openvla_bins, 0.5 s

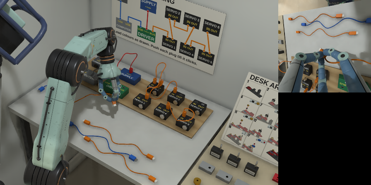R -108 23 1566, 12 95 27, -43 -20 88, 8, tips 0 -11 142, 11 -3 145, -12 -5 144. Base. Camera 1152, 5 -77 -64

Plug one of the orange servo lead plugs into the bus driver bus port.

138 92 146 175 158 174 32 128 128 128 128 128 128 128 128 128 128 128 128
